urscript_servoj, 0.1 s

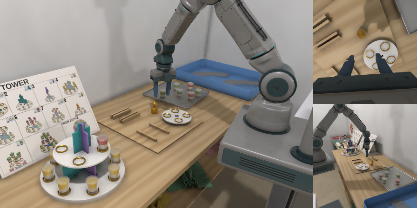R joints -7 37 -23 109 22 38 5, 536 -93 133, 0 -1 -100, -56 -83 1, 54. Torso joints 580. Camera 30 962 630, 41 -81 -43, -88 -47 6
servoj([-0.1188, 0.6526, -0.3972, 1.9041, 0.3823, 0.6582, 0.0844])
rq_move(130)
set_torso([0.580])

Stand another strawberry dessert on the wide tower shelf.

servoj([0.0119, 0.6777, -0.3917, 1.8857, 0.3929, 0.6518, -0.0291])
